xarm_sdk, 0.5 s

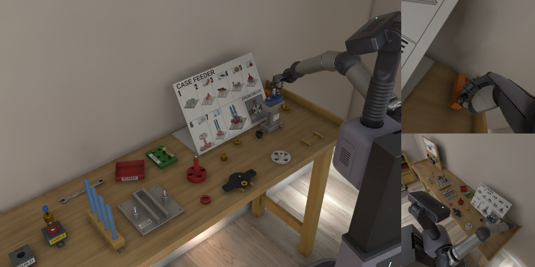R 701 -94 62, 11 15 -98, 99 -11 9, 6, tips 13 29 104, 20 47 105, 5 49 105, -9 34 51. Base. Camera -691 887 1079, 74 -32 -60, -41 -91 -3
arm.set_servo_cartesian([701.4, -94.2, 62.1, 174.8, -9.2, 84.6])
arm.set_gripper_position(65)
arm.move_thumb(13.2, 29.5, 103.9)
arm.move_index(19.8, 47.3, 105.2)
arm.move_middle(4.5, 49.2, 105.3)
arm.move_ring(-8.6, 34.0, 50.7)
base.move(0.0, 0.0, 0.0)

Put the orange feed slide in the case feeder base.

arm.set_servo_cartesian([678.9, -130.1, 88.3, 158.1, -8.3, 100.7])
arm.set_gripper_position(0)
arm.move_thumb(13.2, 41.5, 99.8)
arm.move_index(18.8, 40.2, 102.2)
arm.move_middle(4.5, 42.2, 102.3)
arm.move_ring(-8.6, 35.2, 47.3)
base.move(0.1, 0.0, 0.0)
